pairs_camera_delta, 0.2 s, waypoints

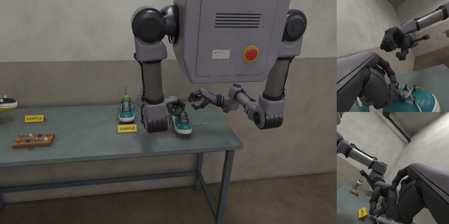R 111 -43 1281, -87 44 21, -49 -81 -32, 5, tips 15 32 108, 22 61 109, 5 43 74, -11 40 66, -27 37 59. L 68 6 1317, 57 71 43, -70 68 -21, 0, tips 15 -39 109, 21 -50 110, 5 -45 65, -12 -42 58, -28 -39 52. Base. Camera 1496, 3 -90 -43

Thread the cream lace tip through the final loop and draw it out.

R: position x=+0 y=+0 z=+0 grip=+1 thumb thumb_x=+0 thumb_y=+0 thumb_z=+0 index index_x=+0 index_y=+0 index_z=+0 middle middle_x=+0 middle_y=+0 middle_z=-1 ring ring_x=+0 ring_y=+0 ring_z=+0 little little_x=+0 little_y=+0 little_z=+0 | L: position x=-4 y=+7 z=+2 rotation rx=-7.6 ry=-1.7 rz=+1.8 thumb thumb_x=+2 thumb_y=-5 thumb_z=-3 index index_x=+0 index_y=+5 index_z=-3 middle middle_x=+0 middle_y=+0 middle_z=+1 ring ring_x=+0 ring_y=+0 ring_z=+0 little little_x=+0 little_y=+0 little_z=+0 | base forward=+0 left=+0 turn_left=+0.0
